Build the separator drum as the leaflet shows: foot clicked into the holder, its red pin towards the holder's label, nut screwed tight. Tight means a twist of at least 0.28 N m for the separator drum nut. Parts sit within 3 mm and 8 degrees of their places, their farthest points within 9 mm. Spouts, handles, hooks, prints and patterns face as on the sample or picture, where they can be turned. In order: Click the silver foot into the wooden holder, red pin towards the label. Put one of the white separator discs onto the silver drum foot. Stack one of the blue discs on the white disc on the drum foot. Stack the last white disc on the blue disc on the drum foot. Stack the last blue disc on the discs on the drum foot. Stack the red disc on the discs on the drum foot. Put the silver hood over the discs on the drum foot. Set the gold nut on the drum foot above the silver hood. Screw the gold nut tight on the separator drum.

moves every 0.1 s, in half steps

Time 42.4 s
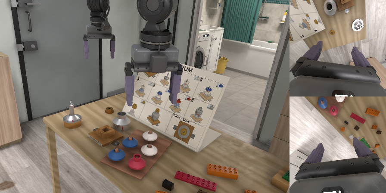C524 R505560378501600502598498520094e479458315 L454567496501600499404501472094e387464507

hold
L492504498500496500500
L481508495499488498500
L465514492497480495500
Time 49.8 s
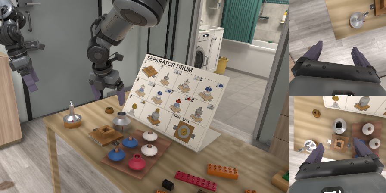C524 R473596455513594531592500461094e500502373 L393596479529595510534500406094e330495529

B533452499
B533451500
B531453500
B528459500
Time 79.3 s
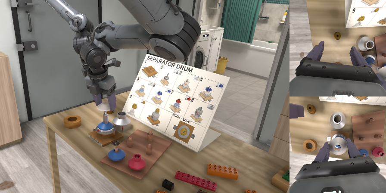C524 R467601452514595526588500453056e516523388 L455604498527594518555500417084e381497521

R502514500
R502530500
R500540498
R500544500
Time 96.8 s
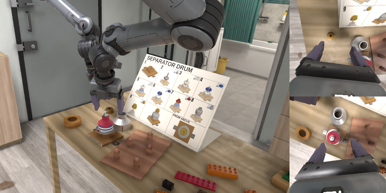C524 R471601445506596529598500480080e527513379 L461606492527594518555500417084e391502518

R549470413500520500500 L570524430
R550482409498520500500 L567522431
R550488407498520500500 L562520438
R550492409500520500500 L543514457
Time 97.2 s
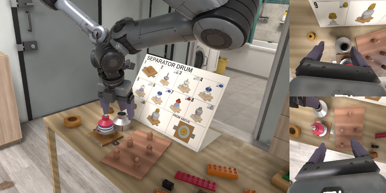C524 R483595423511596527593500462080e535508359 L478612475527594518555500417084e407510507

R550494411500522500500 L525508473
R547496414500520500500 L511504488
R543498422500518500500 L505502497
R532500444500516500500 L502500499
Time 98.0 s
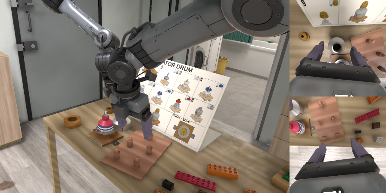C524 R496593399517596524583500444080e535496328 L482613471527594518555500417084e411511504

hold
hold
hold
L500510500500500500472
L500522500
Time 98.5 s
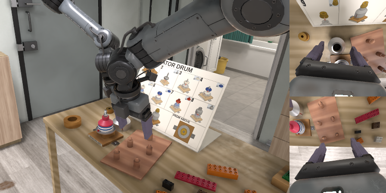C524 R497593400517596524583500444080e535496328 L482614472527594518555500417084e411512503

L500530500
L500528500
L500522500
L500514500
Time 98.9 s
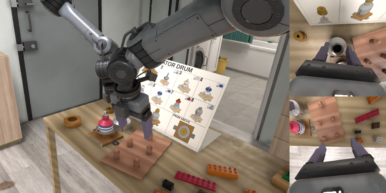C524 R497593400517596524583500444080e535496328 L482619472527594518555500417056e412514501

L500506500
hold
L500500500
L500500500500500500473
hold
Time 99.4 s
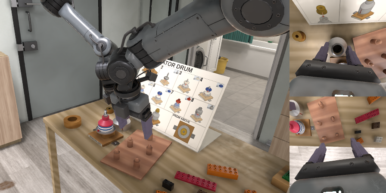C524 R497593400517596524583500444080e535496328 L482620472527594518555500417056e412514501

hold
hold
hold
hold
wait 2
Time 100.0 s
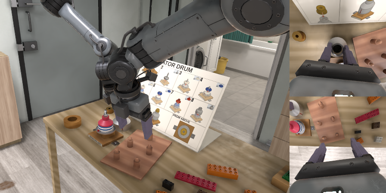C524 R497593400517596524583500444080e535496328 L482620471527594518555500417038e412514501

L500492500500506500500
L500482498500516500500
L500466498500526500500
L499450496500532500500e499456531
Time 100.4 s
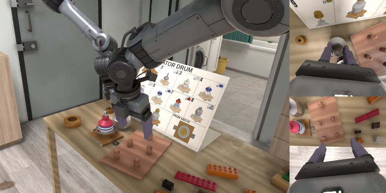C524 R496593400517596524583500444080e535496328 L482615471530594514543500410038e411511504

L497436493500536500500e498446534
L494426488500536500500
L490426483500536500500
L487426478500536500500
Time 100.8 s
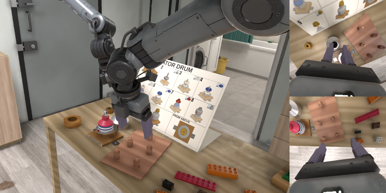C524 R497593400517596524583500444080e535496328 L480599468533594506516500401029e410499511

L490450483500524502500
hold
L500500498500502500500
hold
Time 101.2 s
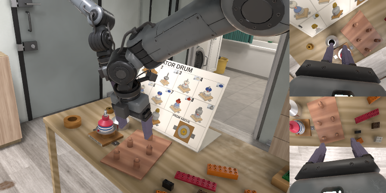C524 R497593399517596524583500444080e535496328 L479594466533594503508500400029e409495514

hold
L501508504500496500540
L503520507500490500540
L503540513500484500540
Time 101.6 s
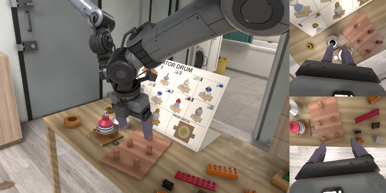C524 R496593400517596524583500444080e535496328 L479597467533594505513500401029e409496513

L504556517500480500540
L503562521500476500540
L506558520498478500536
L503542515498484500500
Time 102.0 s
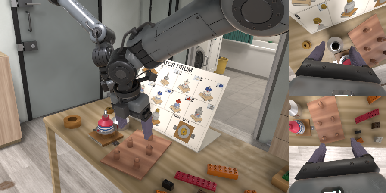C524 R497593400517596524583500444080e535496328 L480610472531595509529500404084e409504509

L502524511500488500500
L501512504
L502506500500496500500
hold
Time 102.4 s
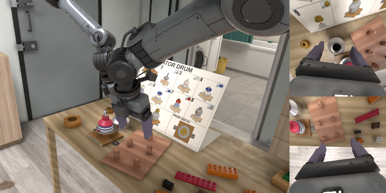C524 R496593400517596524583500444080e535496328 L481613473531595511534500406084e409507508

L500498500
hold
hold
L498510500500500500472
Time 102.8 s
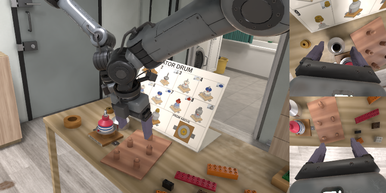C524 R497593400517596524583500444080e535496328 L481613473531594511534500406084e409507508

L498522501
L498530501
L500530500
L500524500
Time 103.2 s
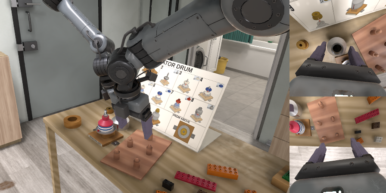C524 R497593400517596524583500444080e535496328 L480619473531595511534500406065e410509506

L500514500
hold
hold
L500500500500500498472
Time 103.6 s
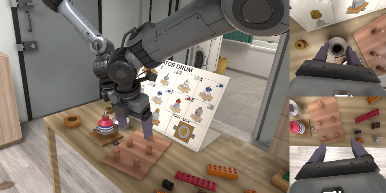C524 R497593400517596524583500444080e535496328 L480620473531594511534500406050e410510505

hold
hold
hold
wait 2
L500486500500506500500
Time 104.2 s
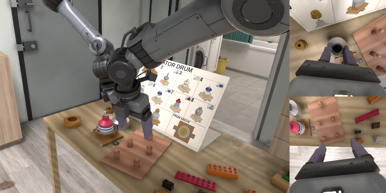C524 R497593400517596524583500444080e535496328 L480620473531594511533500406038e409510505

L500466498500514500500
L499438498500522500500
L496416491500526500500
L493402484500528500500e496436534
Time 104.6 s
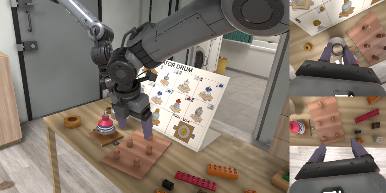C524 R496593400517596524583500444080e535496328 L480605471533594505517500401038e408502511

L488400473500530500500
L478410460500530502500
L468428445500528502500
L463460432500528500500
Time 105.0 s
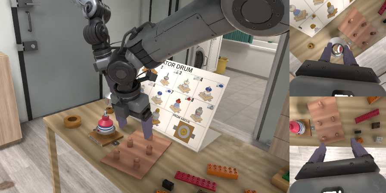C524 R497593400517596524583500444080e535496328 L474587462533594498495500400038e407491516

L460488427500528500500
L470504444500522500500
L481510467500516500500
L491508484
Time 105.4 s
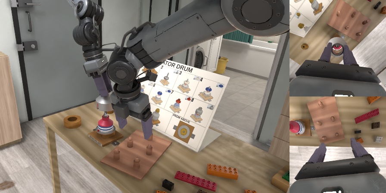C524 R497593400517596524583500444080e535496328 L468588451533594493480500402038e408492515

L496504493498504500500
hold
hold
hold
hold
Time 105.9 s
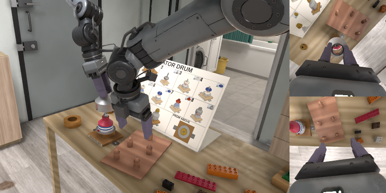C524 R497593400517596524583500444080e535496328 L468588451533594492479499402038e408492515

L502514500
L502532500
L500554498e503526488
L499570498
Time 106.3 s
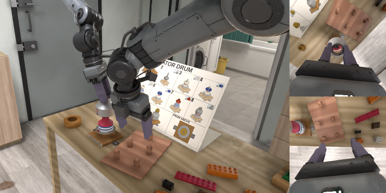C524 R497593400517596524583500444080e535496328 L468595451533594492479499402038e408496514

L500568500
L500556500
L500538502
L500522500
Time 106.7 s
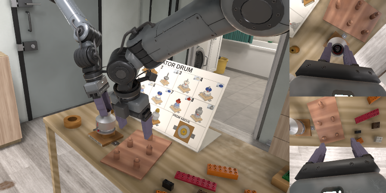C524 R496593400517596524583500444080e535496328 L468608450533594492479499402038e408503511

L500514500
L500512500
hold
hold
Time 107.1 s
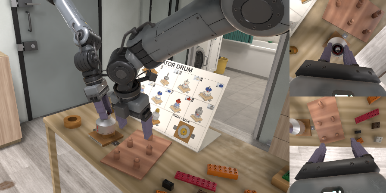C524 R497593400517596524583500444080e535496328 L468610450533594492479499402038e408504510

L500500500
hold
L500500500500500500522
hold
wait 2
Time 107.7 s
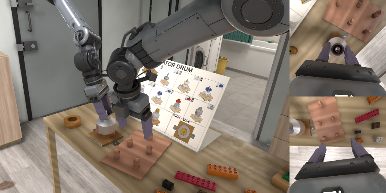C524 R497593400517596524583500444080e535496328 L468610450533594492479499402054e408504510

L500502500
hold
L500500500
hold
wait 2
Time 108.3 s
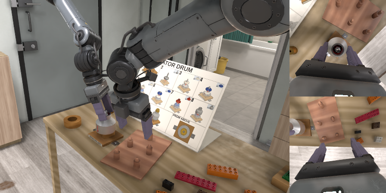C524 R497593400517596524583500444080e535496328 L468610451533594492479499402060e408504510

L500488500500492502500
L500472502499484506500
L498452508498476508500
L497440514498470510500
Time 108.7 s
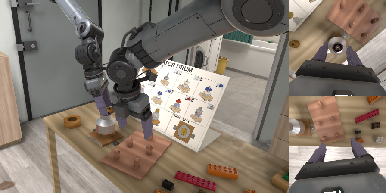C524 R497593400517596524583500444080e535496328 L468603452530595495493497400060e408503511

L496452528497466512500
L496476542497466512500
L494506560495466511500
L493532572495466511500
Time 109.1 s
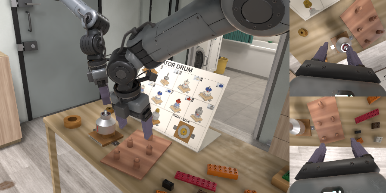C524 R497593400517596524583500444080e535496328 L467600462522598499519495402060e406500513

L494550579497466512500
L494558577497466512500e490512498
L494562577497466512500
L494560579497468512500
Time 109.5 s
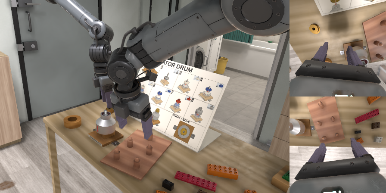C524 R497593400517596524583500444080e535496328 L465613480513599502544496410060e403503513

L492556578497468512500
L494550581498466510500
L494540579496466509500
L495528575496468509500
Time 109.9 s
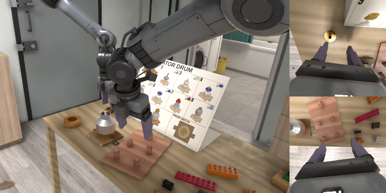C524 R496593400517596524583500444080e535496328 L464623497504600501566498425060e403507510

L495514556498474510500
L497504532499482506500
L499502514501490502500
L498502508501496502500
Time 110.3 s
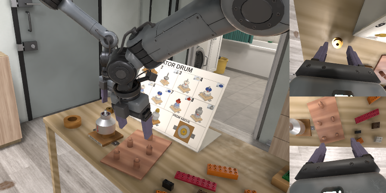C524 R496593400517596524583500444080e535496328 L463624504500600500574500433060e405509509

hold
hold
hold
hold
L500510500500500500490
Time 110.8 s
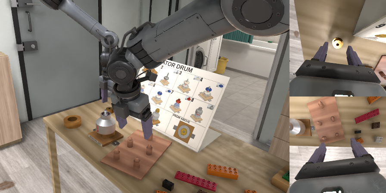C524 R496593400517596524583500444080e535496328 L463624504500600500575500433060e406509509

L500522500
L500530500
L502532500
L500526500
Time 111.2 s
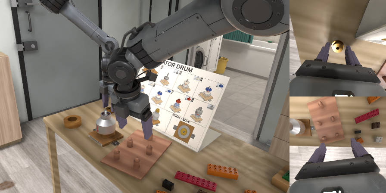C524 R497593400517596524583500444080e535496328 L463631504500600500575500433050e408512505

L500514500
L500506500
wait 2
L500500500500500500474
hold
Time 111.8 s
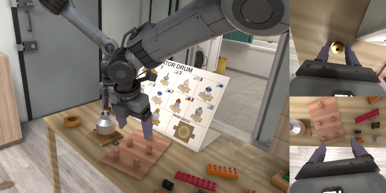C524 R497593400517596524583500444080e535496328 L463632504500600500575500433050e408513504

hold
hold
hold
hold
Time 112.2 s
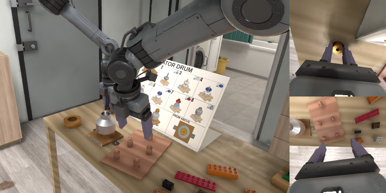C524 R497593400517596524583500444080e535496328 L463632504500600500574500433033e408513504

hold
hold
L500488500
L500472498
L501448488
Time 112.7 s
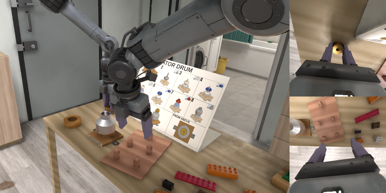C524 R497593400517596524583500444080e535496328 L463628503500600500575500433033e407511506

L502432472
L503428453
L504432437
L506440423
